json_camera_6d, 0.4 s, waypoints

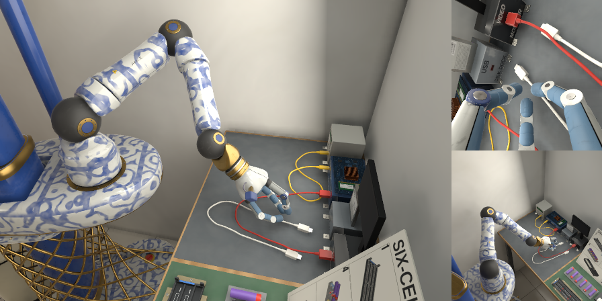R 144 157 780, 71 69 15, -57 44 69, 15, tips 0 -16 147, 13 8 147, -14 8 146. Base. Camera 651, -4 -79 -62
{"arm": {"position": [0.144, 0.157, 0.780], "rotation": [-0.414, 0.574, -0.706, -0.571, 0.440, 0.693], "gripper": 0.015, "thumb": [0.000, -0.016, 0.147], "index": [0.013, 0.008, 0.147], "middle": [-0.014, 0.008, 0.146]}, "base": [0.000, 0.000, 0.000]}

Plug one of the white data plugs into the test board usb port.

{"arm": {"position": [0.180, 0.189, 0.784], "rotation": [-0.434, 0.568, -0.699, -0.565, 0.433, 0.702], "gripper": 0.015, "thumb": [0.000, -0.016, 0.147], "index": [0.013, 0.008, 0.146], "middle": [-0.014, 0.008, 0.147]}, "base": [0.000, 0.000, 0.000]}
